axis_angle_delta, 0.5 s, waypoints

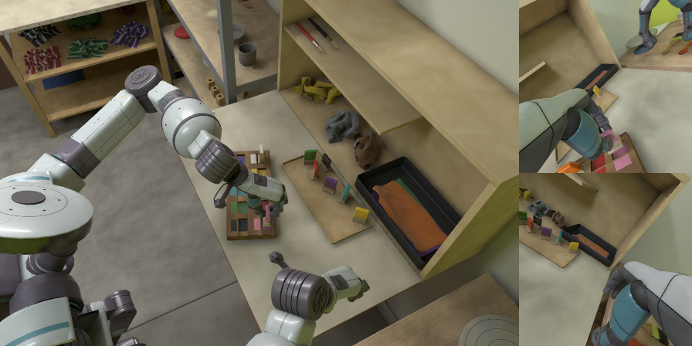R 714 -361 148, 0 0 -100, 100 0 0, 74, tips 21 10 153, 30 105 154, 5 106 155. L 697 -53 103, 5 -2 -100, -93 36 -5, 7, tips 21 -43 153, 30 -71 155, 6 -72 155. Base. Camera 418 -595 1088, 26 55 -80, 90 -43 0

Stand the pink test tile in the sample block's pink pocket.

right position: 0.0 0.0 0.0; thumb: 0.0 0.0 0.0; index: 0.0 0.0 0.0; middle: 0.0 0.0 0.0
left position: -0.3 0.2 -1.4; rotation: -0.37 0.76 0.54 0.1; gripper: 0.0; thumb: 0.2 -1.1 -0.3; index: 0.0 0.8 -0.2; middle: 0.0 0.4 -0.1
base: 0.0 0.0 0.0
